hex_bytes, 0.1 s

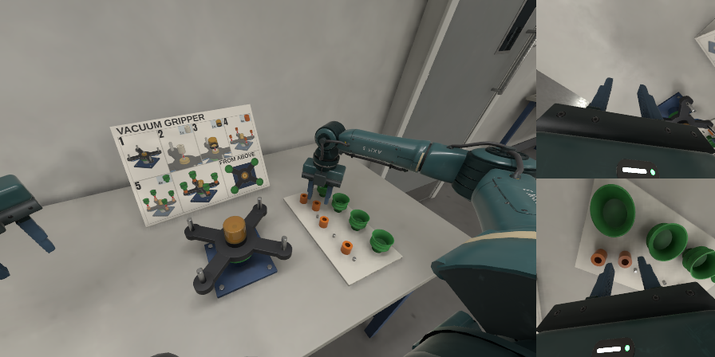R 157 442 488, 0 100 -1, 90 0 -44, 42. L -383 296 189, 0 100 0, 58 0 81, 44. Base. Camera 499, 0 60 80, 100 0 0

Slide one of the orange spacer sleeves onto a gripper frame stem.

7FD80784A8008008009EB80080080080080080098C800800800
